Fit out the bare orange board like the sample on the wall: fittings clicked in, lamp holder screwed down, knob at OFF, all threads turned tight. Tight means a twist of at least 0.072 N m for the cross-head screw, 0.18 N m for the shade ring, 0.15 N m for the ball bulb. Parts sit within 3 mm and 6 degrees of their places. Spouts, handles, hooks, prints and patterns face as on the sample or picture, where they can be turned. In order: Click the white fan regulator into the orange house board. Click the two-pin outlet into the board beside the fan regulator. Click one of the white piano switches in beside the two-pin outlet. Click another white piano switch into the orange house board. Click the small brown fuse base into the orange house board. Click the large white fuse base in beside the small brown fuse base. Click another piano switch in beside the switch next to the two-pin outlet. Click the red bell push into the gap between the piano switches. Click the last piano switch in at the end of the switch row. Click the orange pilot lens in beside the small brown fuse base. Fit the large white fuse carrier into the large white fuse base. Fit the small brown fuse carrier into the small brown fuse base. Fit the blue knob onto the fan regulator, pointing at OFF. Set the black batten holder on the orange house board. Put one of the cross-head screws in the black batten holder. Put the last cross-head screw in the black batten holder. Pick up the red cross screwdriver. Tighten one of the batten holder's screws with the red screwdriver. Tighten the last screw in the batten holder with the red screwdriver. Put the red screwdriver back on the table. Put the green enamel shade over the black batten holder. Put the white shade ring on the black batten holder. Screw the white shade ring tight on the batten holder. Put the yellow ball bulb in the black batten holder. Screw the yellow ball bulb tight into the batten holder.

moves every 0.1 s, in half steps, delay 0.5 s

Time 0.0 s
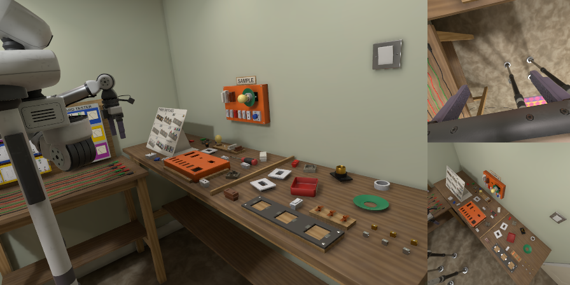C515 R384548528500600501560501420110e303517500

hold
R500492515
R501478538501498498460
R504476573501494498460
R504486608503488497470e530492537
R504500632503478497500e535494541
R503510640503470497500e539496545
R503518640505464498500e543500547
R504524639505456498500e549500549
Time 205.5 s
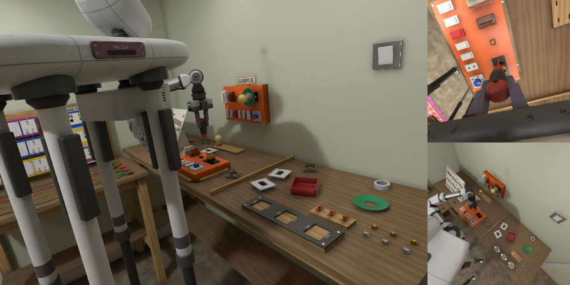C515 R475556558500600501595499531031e388516547

R499506502500622500500
R499506502500614500500
R500506500500574500500
R500506500500530500500
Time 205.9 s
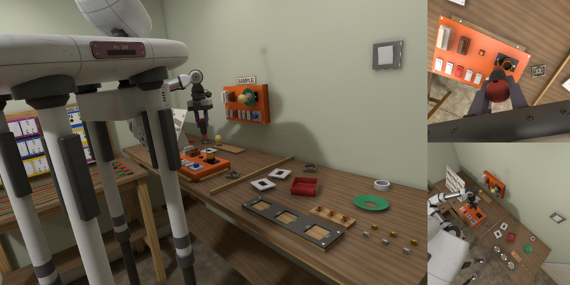C515 R475556558500600501585500447031e388516547

hold
hold
R500498500
R500492500500494500500
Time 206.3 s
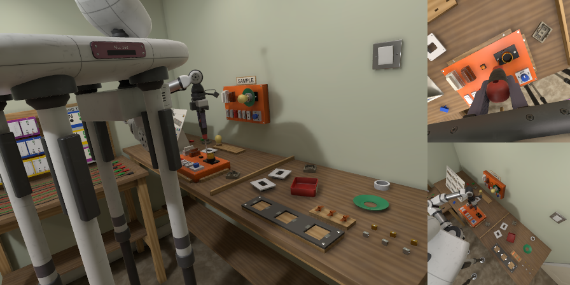C515 R475556558500600501530501405031e389522549

R500492500500454500500
R501494498500410500500e492450479
R501498498500388500500
R501500498500384500500
R502500501500382500500e495444472
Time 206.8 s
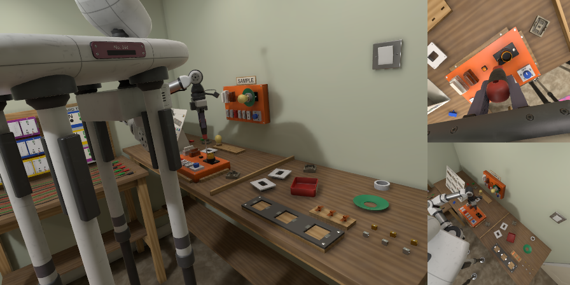C515 R475555558500600501525501403031e389523550

R502498501501382498500e498460480
R502498501501382498500e498480488
R502500501500384500500e500498500
R502500501500384500500e501510507
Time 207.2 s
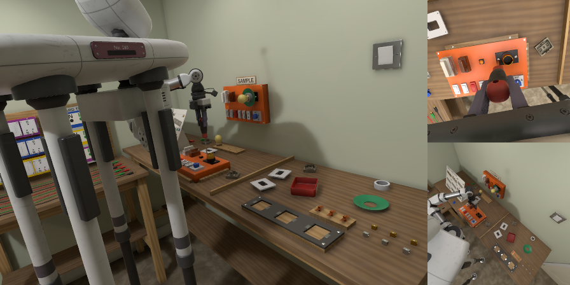C515 R475554558500600501571501429031e388515546

R502500501500384500500e500500500
R500500500500382500500e500500500
R499500502500382500500e499504502
R501500503501382498500e499496497
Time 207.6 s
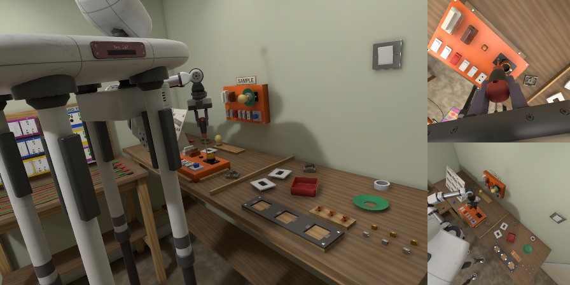C515 R476554558500600501600500507031e387507542

R501500503500382500500e500500500
R500498500500382500500e501504503
R499498502500384500500e498500499
R497500501500384500500e498500499
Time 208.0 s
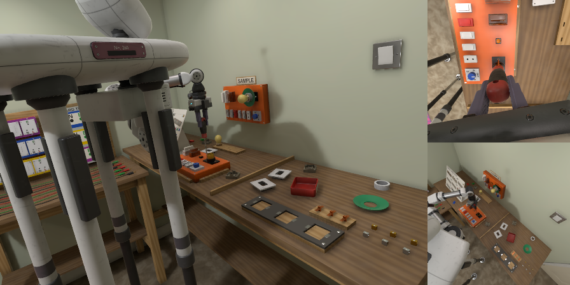C515 R476555558500600501551500586031e388508543

R497500501500382500500e498500499
R500500500500382500500e498500499
R500500500500382500500e500500500
R498500499500382500500e499498497
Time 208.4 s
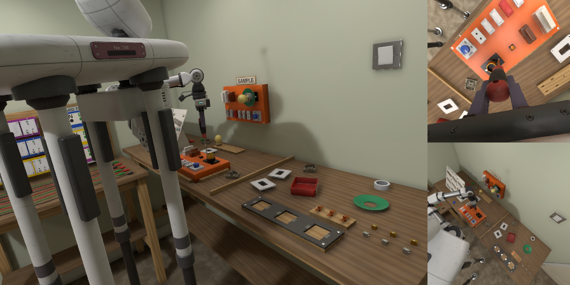C515 R476555558500600501479499598031e388508543

R498500499500390500500e499506502
R498506499500430500500
R500512500500482500500
R500510500500544500500
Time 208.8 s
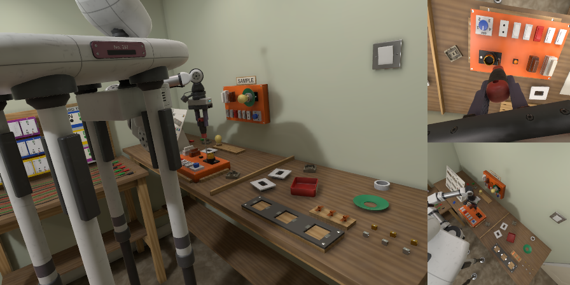C515 R475555559500600500408500538031e387507543

R502506501500592500500e503536519
R502506501500614500500
R502506501500618500500e505542519
R502506501500620500500e502522510
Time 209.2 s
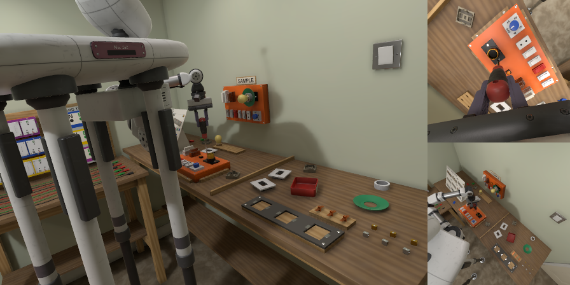C515 R475555558500600501402500478031e387508543

R502506501498620499500e499504502
R501506498500620500500e499506502
R501506498500620500500e498500499
R501506498500620500500e499508502
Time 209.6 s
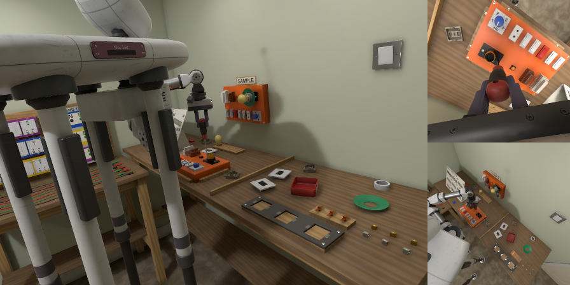C515 R475556559500600501404499529031e388514546

R500506500500620500500e498502499
R501506498500622500500e498502499
R500506500500620500500e500504500
R500506500500620500500e498502499
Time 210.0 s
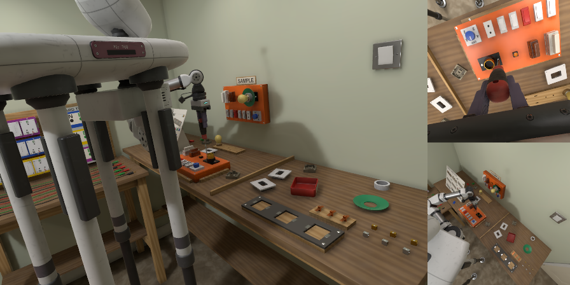C515 R476556558500600501460499591031e388516547

R498506499500620500500e497508501
R498506499500620500500e497496497
R498506499500620500500e498502499
R500506500500620500500e500502500
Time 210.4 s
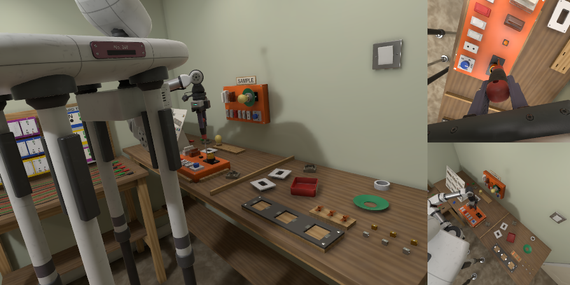C515 R476556558500600501543499590031e388516547

R500506500500620500500e500502500
R500506500500620500500e499508502
R498506499500622500500
R499506502500622500500e499518506
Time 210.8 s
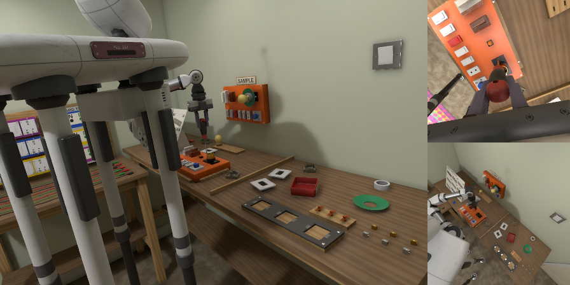C515 R475556558500600501599500516031e388516547

R499506502500612500500e500512504
R500506500500572500500
R500506500500530500500
hold
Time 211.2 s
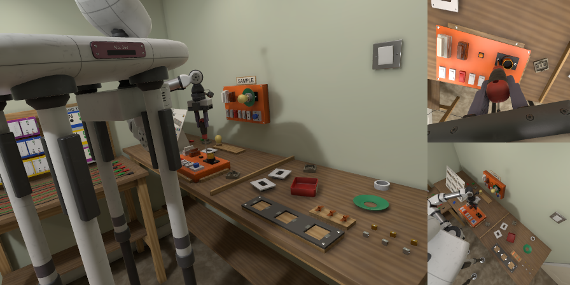C515 R475556558500600501583500444031e388516547

hold
R500498500
R500492500500492500500
R500492500500452500500
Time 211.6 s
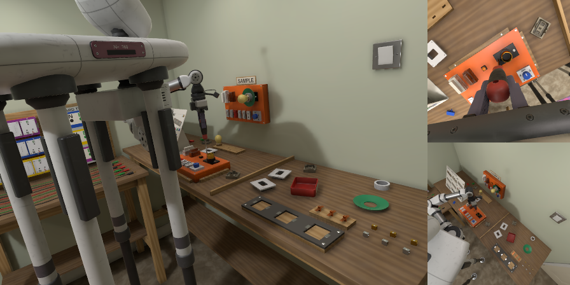C515 R475556558500600501525501403031e388520548

R501494498500410500500e492450477
R501498498500388500500
R500500500500384500500
R502500501501384498500e496468483
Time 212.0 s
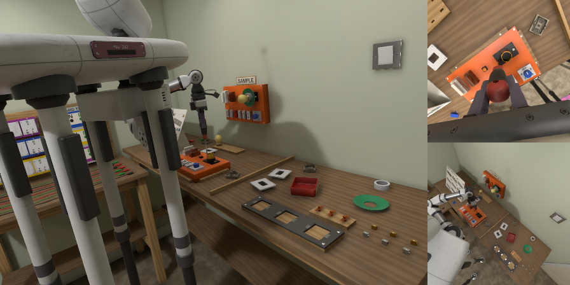C515 R475556558500600501523501403031e388520549

R502500501501382498500e498480488
R503500499500382500500e501494498
R502498501498382499500e503504503
R502498501500384500500e501502503
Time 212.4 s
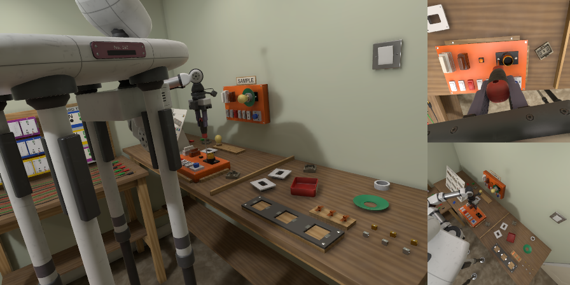C515 R475555558500600501577501436031e387512545

R502500501500384500500e501504503
R500500500500382500500e500500500
R499500502500382500500e499496497
R499500502500382500500e501504503
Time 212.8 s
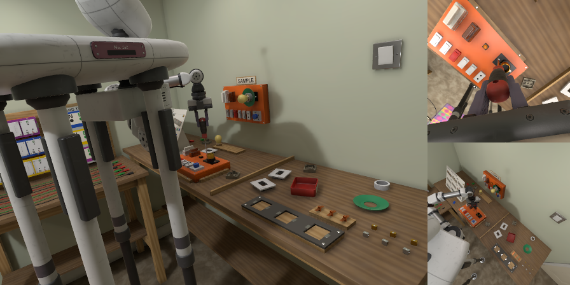C515 R476555558500600501599500516031e387507542

R501500503500384500500e500500500
R501500503500384500500e501496498
R499498502500382500500e499504502
R498498499500382500500e498500499
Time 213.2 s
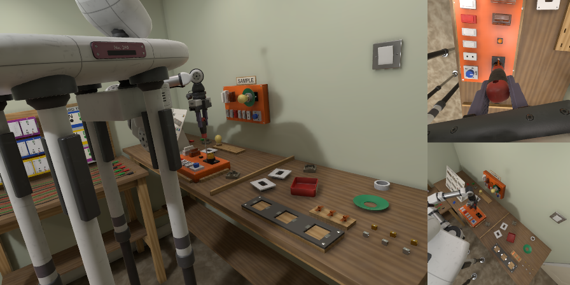C515 R476555558500600501543500590031e387507543

R500500500500382500500e499496497
R498500499502382501500e499504502
R497500501502382501500e499498497
R498500499500384500500e498500499
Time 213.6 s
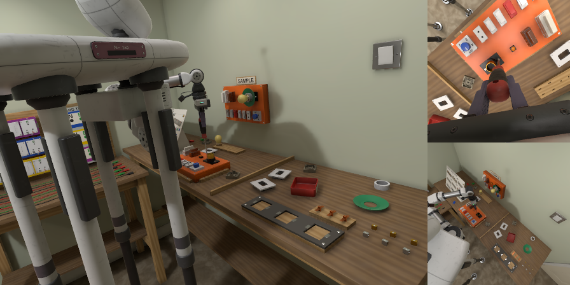C515 R476555558500600500471500596031e388507543

R498500499500390500500e498502499
R500506500500430500500
R500512500500480500500
R500510500500542500500
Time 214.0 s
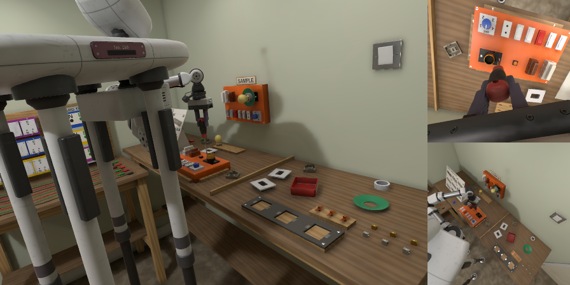C515 R475555558500600501408499540031e387507543

R502506501500590500500e503552528
R502506501498614499500
R502506501498620499500e503532514
R501506498500620500500e499518506
